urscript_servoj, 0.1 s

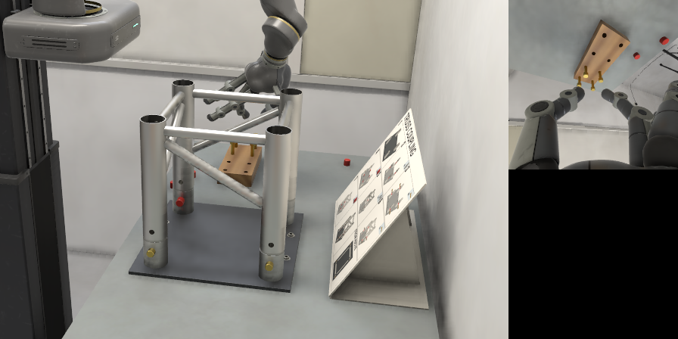R joints -40 52 -14 113 -99 -49 -45, 409 321 183, -26 38 -89, -90 -44 8, 30, tips 0 -28 176, 30 125 157, 0 25 178, -30 123 158. Torso joints 978. Base. Camera 629 -1359 775, -12 91 -41, 99 15 4
servoj([-0.6934, 0.9137, -0.2481, 1.9666, -1.7221, -0.8469, -0.7778])
rq_move(205)
set_thumb([0.000, -0.028, 0.176])
set_index([0.030, 0.125, 0.157])
set_middle([0.000, 0.025, 0.178])
set_ring([-0.030, 0.123, 0.158])
set_torso([0.978])
set_base([0.000, 0.000, 0.0000])

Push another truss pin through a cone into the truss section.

servoj([-0.6876, 0.9795, -0.2129, 1.9145, -1.6735, -0.8511, -0.8289])
set_thumb([0.000, -0.028, 0.175])
set_ring([-0.030, 0.126, 0.157])
set_base([0.000, 0.000, 0.0001])
